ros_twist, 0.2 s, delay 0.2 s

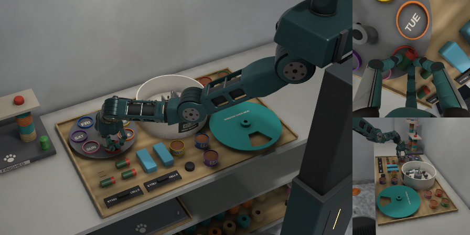R 556 317 55, -1 -9 -100, -100 4 1, 19, tips 0 -31 155, 11 6 152, -8 5 153. Base. Camera -566 960 1333, 57 -48 -67, -64 -77 0

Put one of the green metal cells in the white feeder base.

twist: {linear: {x: 0.042, y: -0.122, z: 0.115}, angular: {x: 0.04, y: -0.06, z: -0.05}}
gripper: {position: 0.004}
thumb: {thumb_x: 0.000, thumb_y: 0.000, thumb_z: 0.000}
index: {index_x: 0.000, index_y: 0.000, index_z: 0.000}
middle: {middle_x: 0.000, middle_y: 0.000, middle_z: 0.000}
cmd_vel: {linear: {x: 0.000, y: 0.000}, angular: {z: 0.00}}
